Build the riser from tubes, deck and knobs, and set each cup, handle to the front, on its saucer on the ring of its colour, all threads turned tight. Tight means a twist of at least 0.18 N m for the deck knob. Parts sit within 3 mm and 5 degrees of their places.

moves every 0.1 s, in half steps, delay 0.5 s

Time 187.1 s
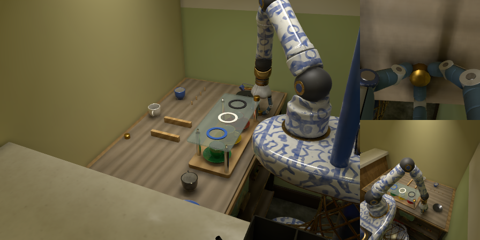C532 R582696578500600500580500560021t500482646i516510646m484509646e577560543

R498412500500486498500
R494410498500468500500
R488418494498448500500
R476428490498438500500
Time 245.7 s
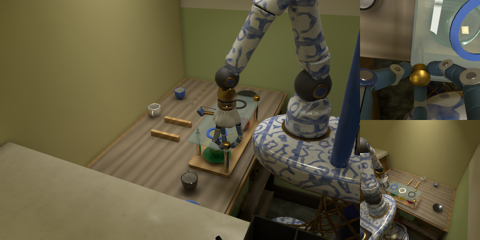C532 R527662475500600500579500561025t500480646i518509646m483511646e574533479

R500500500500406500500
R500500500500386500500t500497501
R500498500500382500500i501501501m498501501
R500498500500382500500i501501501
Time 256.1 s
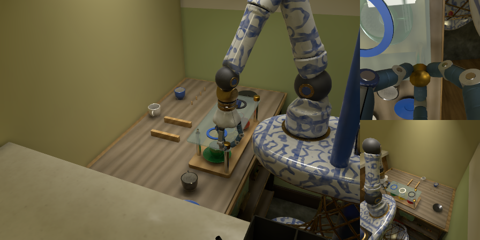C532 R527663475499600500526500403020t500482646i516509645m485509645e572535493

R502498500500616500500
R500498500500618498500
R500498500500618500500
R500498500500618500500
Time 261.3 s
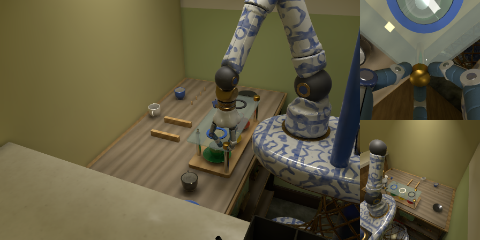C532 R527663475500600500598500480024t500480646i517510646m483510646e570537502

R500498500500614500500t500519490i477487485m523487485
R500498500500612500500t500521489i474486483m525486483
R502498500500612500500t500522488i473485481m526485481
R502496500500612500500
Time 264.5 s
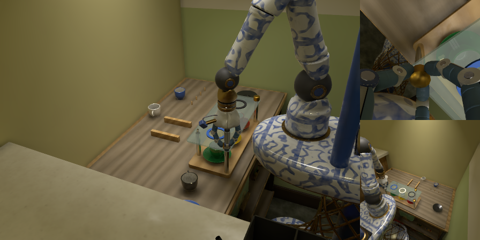C532 R527663475500600500513500599019t500483645i517505645m487512645e573534481

hold
Rt501521488i470496482m521475480
R502498500500514500500
R502498500500544500500
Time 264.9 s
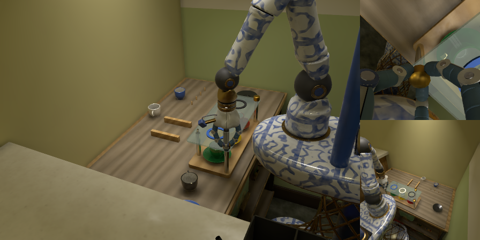C532 R527664475500600500513500599019t500483645i516506644m486511645e573534481

R502498500500558500500t501521489i469497483
R502498500500538500500
Rt501521488i469498482m520474479
hold
hold
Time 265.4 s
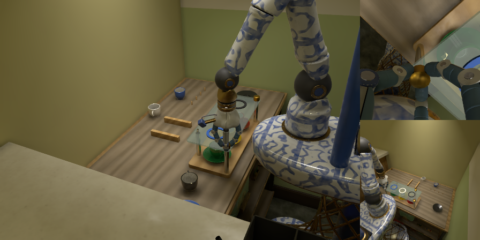C532 R527664475500600500527500596019t500483645i516506644m486511645e573534480

R502498500500480500500t501513494i480496490m516485489
R502498500500462500500t500502499i496500499m503497499
R502498500500472500500t500499500i501500500m500501500
R502500500500488500500t500499500i502500500m500501500
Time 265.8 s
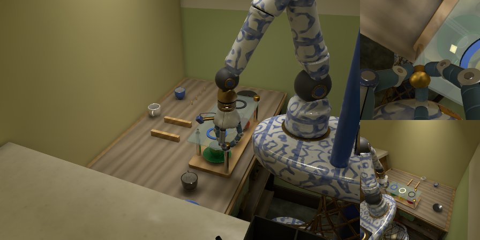C532 R527664475499600500542501591018t500483645i516506644m486511645e573534480

Rt500499500m500501500
Rt500498500i502500500m499501500
Rt500492500i507505500m492504500
Rt500489500i508507501m489504501
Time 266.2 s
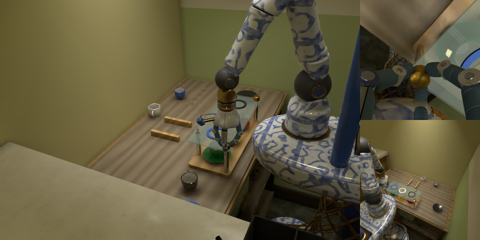C532 R527663475499600500525500597022t500481646i517507645m484511645e573534480

Rt500492501i507507501m488504501
R500498500m490503501
R500486500i503504501m492502501
R500470502i501502501m500500501
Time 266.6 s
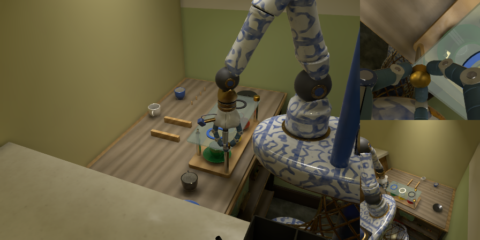C532 R527663475499600500523500597027t500478646i520508645m483513645e573534480

R494454504i500500501m503499501
R486444506
R470454512i499499500m503499500
R454474518
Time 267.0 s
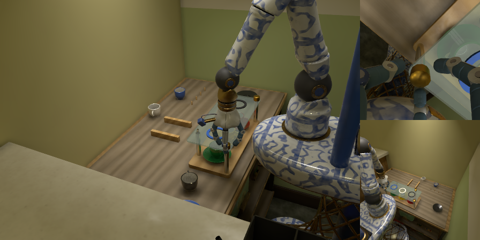C532 R527662475499600500523500597047t500470647i526515646m470516646e574533480

R440498524
R436518526
R446524522
R462522516
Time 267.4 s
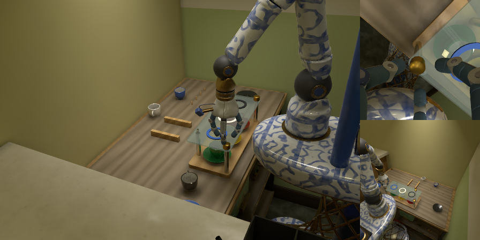C532 R523652476499600500524501597045t500470647i526515647m473516647e581532481

R482512508
hold
R500500500
hold
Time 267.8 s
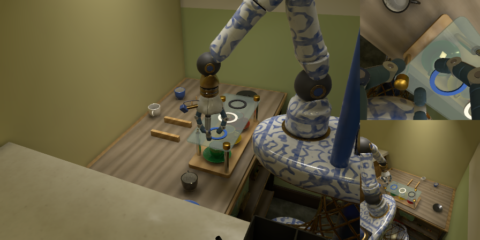C532 R511654481500600500524500597044t500470647i526515647m474515647e569535482

hold
B500503500
B501509500
B501518500
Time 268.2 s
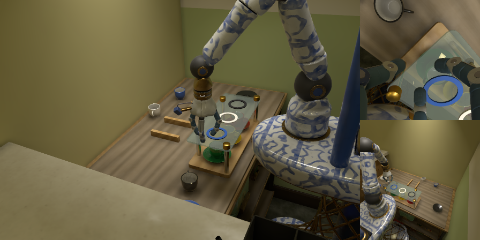C532 R508656482500600500523500597044t500470647i526515647m474515647e567536483

B501525500
B502532500
B502538501
B502543501
B503546500
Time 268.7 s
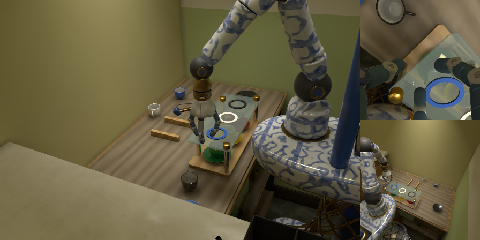C532 R506656479499600500523501597044t500470647i526515647m474515647e565536479

B503548500
B503550500
B503550500
B503548501
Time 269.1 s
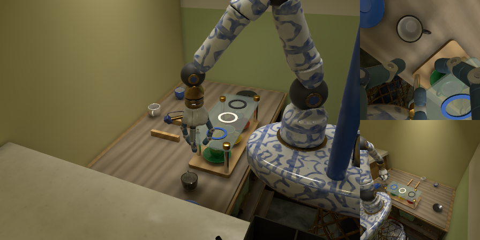C532 R498656465499600500523500597044t500470647i526515647m474515647e556536465

B502545501
B502541500
B502536500
B502531500
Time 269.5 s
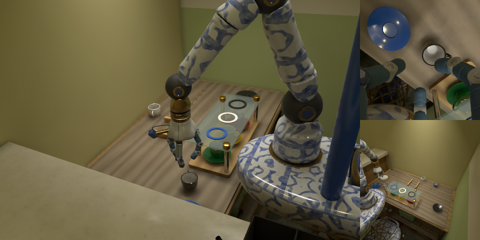C532 R487656447499600500523500597044t500470647i526515647m474515647e545536447

B501524500
B501516500
B500508500
hold
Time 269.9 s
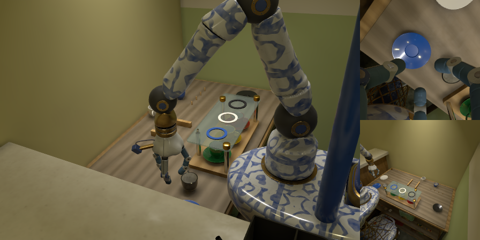C532 R477656431499600500523500597044t500470647i526515647m474515647e536536431

hold
hold
hold
R494482504500496500500
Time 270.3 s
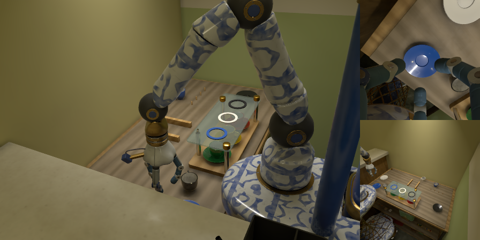C532 R473656424500600500523500597044t500470647i526515647m474515647e532536425

R484464508500490502500
R464458520502476504500
R442462530502458504500
R428472535504444504500
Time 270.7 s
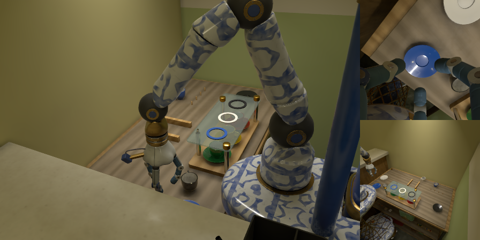C532 R474656424499600500523500597044t500470647i526515647m474515647e532536425

R420484537504438508500
R418494535504436508500
R418500535506436508500
R418504533508434508500
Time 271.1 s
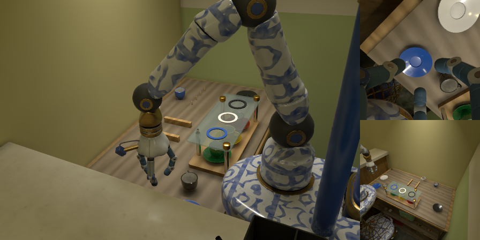C532 R466648428497600500505500600044t500470647i526515647m474515647e532536426

R418508533508434508500
R418514533510436508500
R418516533510436508500
R418520531510436508500
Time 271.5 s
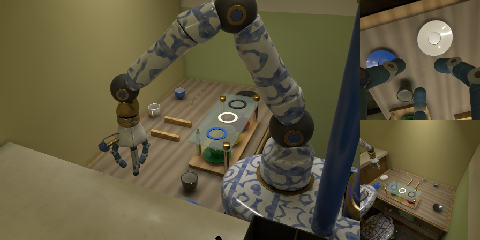C532 R448646436493600502458496591044t500470647i526515647m474515647e522541431

R418524529512436508500
R420528529514434508500
R420530527514434508500
R422534527514436508500
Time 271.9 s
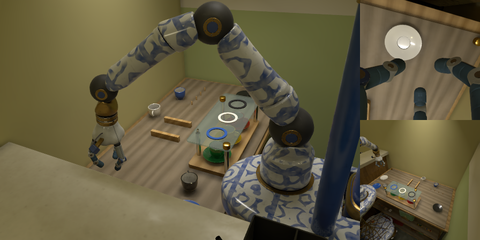C532 R430648444487599503421488560044t500470647i526515647m474515647e510549437

R424540525516436506500
R426544525516436506500
R428550523518438506500
R434558522518438508500
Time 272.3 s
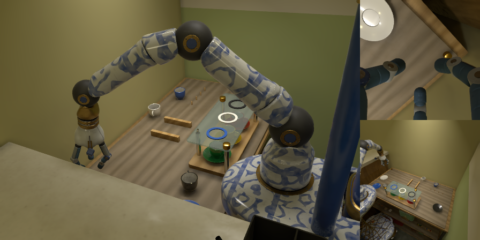C532 R412654451481598504403481514044t500470647i526515647m474515647e499562443

R440566518518438506500
R452572514518444506500
R462574508516452506500
R478562504512470504500
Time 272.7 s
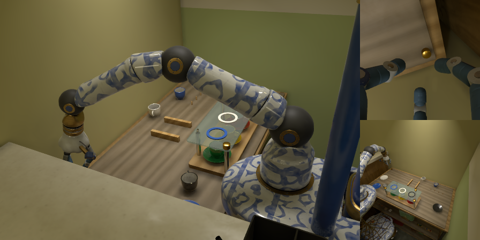C532 R396663457476597506408480465044t500470647i526515647m474515647e489580447

R490548500506486502500
R496526498
hold
hold
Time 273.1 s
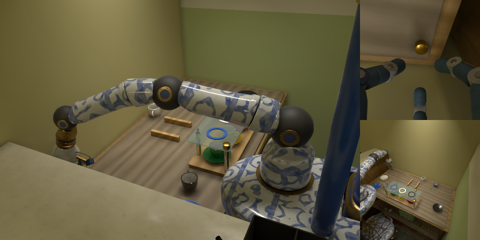C532 R385678460471596506432484429044t500470647i526515647m474515647e482600447

hold
R498514498500500502500t500501500i499499500m502499500
R494528496500500504500t500504499i494497498m506496498
R494536496t500502500i498499500m502498500
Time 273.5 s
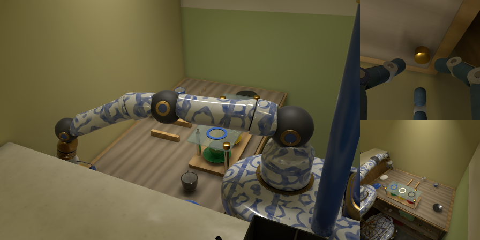C532 R384685460470595507436486424044t500470647i526515647m474515647e481606446

R496538498502500502500t500502499i497499499m503498499
R498534500t500505499i494497498m506497498
R500524500t500504500i497498500m504498500
R500512500t500503501
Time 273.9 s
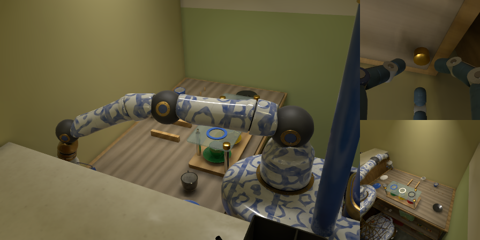C532 R383688460469595507436485424041t500471646i525514647m475514647e481608446

R502506498t500502501i499499501m501499501
R504508496498500498500t500500501m501499500
R510508494498500496500t500505498i493496497m507496497
R520508488496500490500t500508497i488493495m512493495
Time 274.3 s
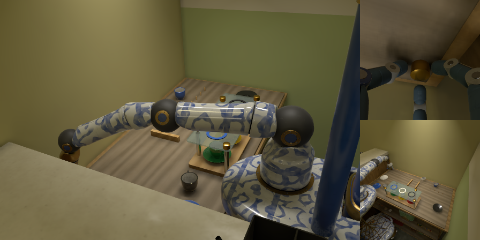C532 R383695460468594508437485424030t500476646i520512645m481511645e480613445

R530506486496500484500t500508496i488493494m514492493
R538504484496500480500t500506498
R542502482494500478500i491495496m513494494
R544500480494500478500
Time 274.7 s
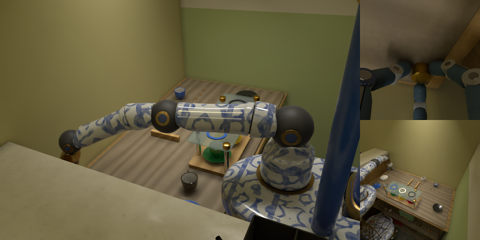C532 R384695460469595508436485424026t500479645i518511646m481511646e480613445

R544500482494500478500
R542500484496500480500
R534500486496500482500t500505498i492497497m509496497
R526500490498500486500t500502499i497499499m503499499
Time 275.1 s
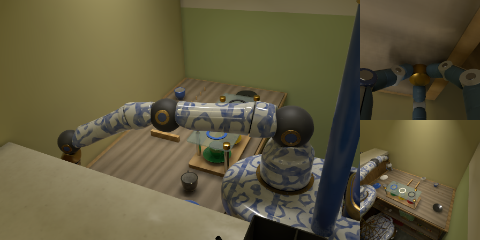C532 R391696456481598505435492425021t500482645i516509644m482509645e480612444

R516502494498500490500t500499500i500501500m499500500
R510500498i501501500m499501500
Rt500498500i501501500m499501500
hold
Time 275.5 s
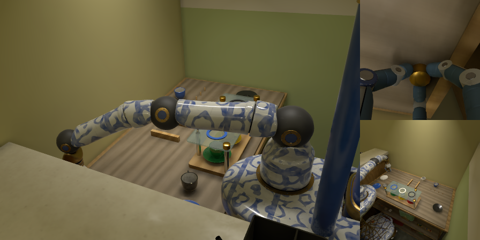C532 R400695453495600502434498425021t500481645i516508645m483509645e480610444

hold
R498500500t500500501i499500501m500500501
Rt500501501i498499501m502499501
Ri497499501
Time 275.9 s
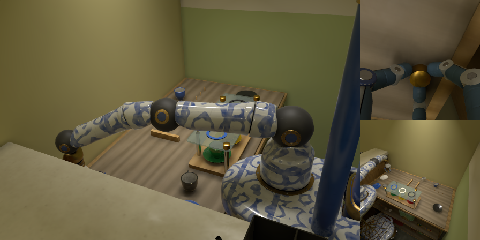C532 R402696452499600501434501425025t500480645i518510645m481510645e480611444

Rt500503501i496498501m503499501
Rt500504501i499500500m504498500
Rt500501499i496498498m503498498
Rt500507496i488494493m510494494
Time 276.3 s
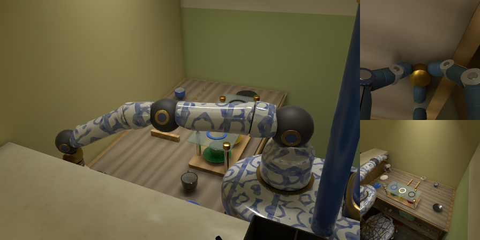C532 R402696452500600501434501425026t500479646i518510646m481510646e480612443

Rt500512493i482490489m516491490
R502496500t500509496i486492493m513494494
R504480500i487493494
R512462504500498500500
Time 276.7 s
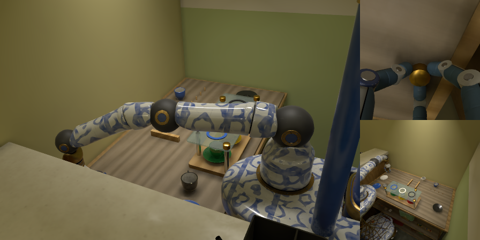C532 R402696452500600501434501425023t500481647i517510647m483510647e480612443

R534448510500492500500t500509496m512494494
R562442518500488500500i486492492m513493493e538384552
R582444527500482498500t500511495i484490491m515492492
R592448529498476498500t500513494i482489490m517491491
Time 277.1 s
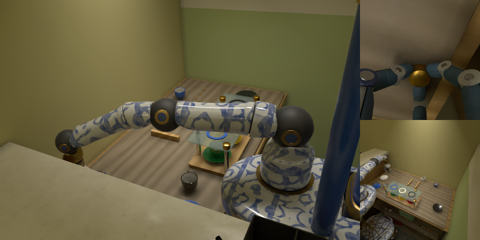C532 R402694452500600501434501425021t500481646i516509646m484509646e480609444

R594452531498474498500
R598454535500474498500
R598458539500474498500
R596460539498474498500
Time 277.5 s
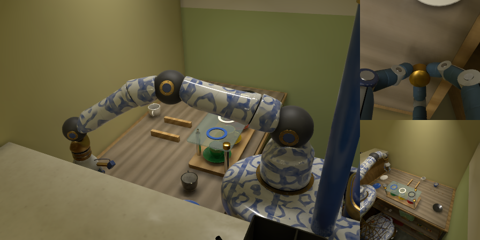C532 R414683456499600502441501419020t500481646i516509646m484509646e488587453

R596462541498474498500
R596464543500474498500
R594464545500474498500
R594466547500474498500
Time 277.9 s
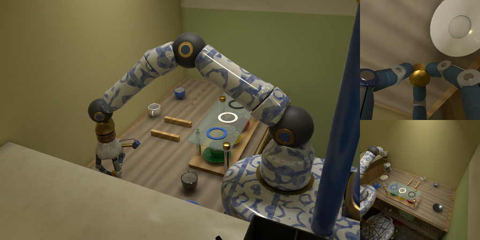C532 R435673463499600502458501409020t500481646i516508646m484508646e504567461

R594466549500474498500
R592468551498476498500
R592470553498474498500
R592470555500474498500
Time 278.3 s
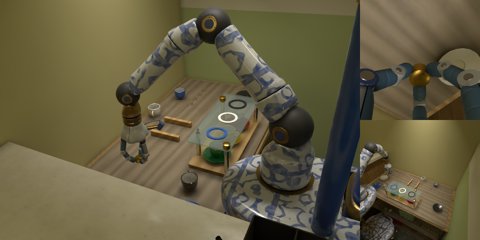C532 R455666472499600501476501403020t500481646i516508646m484508646e521554466

R590470557500476498500
R588474559500476498500
R584478563500478498500
R576484559500480498500
